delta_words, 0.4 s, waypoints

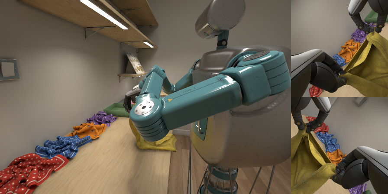R -45 229 852, -10 99 1, -98 -10 -19, 0, tips 15 41 123, 21 55 125, 4 57 125. L -63 229 692, -10 99 2, 91 10 -39, 0, tips 16 -42 122, 21 -57 125, 5 -55 123. Base. Camera 1220, 0 22 98, 100 -1 0

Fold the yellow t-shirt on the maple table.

R right 10 up 4 near 2 tipaway 0 close 1t502510497i499492496m500496498 L right 11 up 3 near 1 tipaway 0t501492497i499509497m500501500
